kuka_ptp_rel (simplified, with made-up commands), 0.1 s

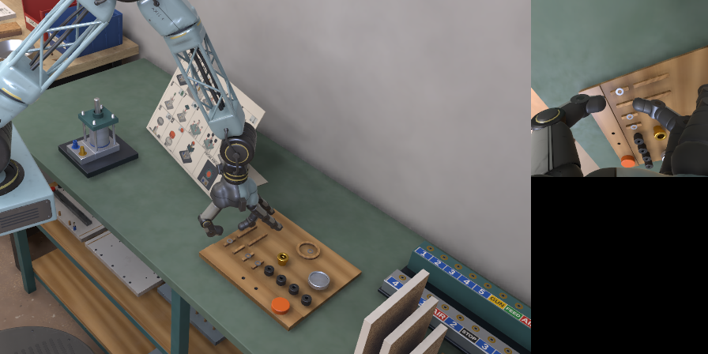R joints 17 36 -9 118 14 27 -26, 577 -212 58, 0 0 -100, 98 -18 0, 41, tips 0 -33 158, 30 125 157, 0 31 160, -30 122 159. Torso joints 566. Camera -98 -1224 1187, 48 63 -61, 84 -54 10

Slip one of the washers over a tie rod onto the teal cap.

PTP_REL {A1 -0.05, A2 -0.04, A3 -0.02, A4 0.05, A5 0.00, A6 -0.03, A7 0.03}
GRIP(40.7)
